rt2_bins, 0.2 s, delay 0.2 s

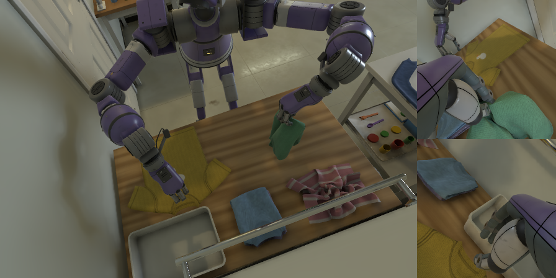R 649 -196 132, 0 0 -100, 87 50 0, 26, tips 15 26 124, 21 68 126, 4 67 126, -12 68 121. L 508 201 226, 0 0 -100, -8 100 0, 0, tips 11 -46 121, 23 -51 125, 4 -58 127, -13 -49 122. Base. Camera 915 -51 872, -51 -2 -86, 15 98 -11

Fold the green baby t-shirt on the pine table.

0 128 128 128 128 128 128 185 128 128 128 128 128 128 128 128 128 128 128 128 132 127 128 129 126 150 255 128 128 128 128 128 128 128 128 128 128 128 128 128 128 128
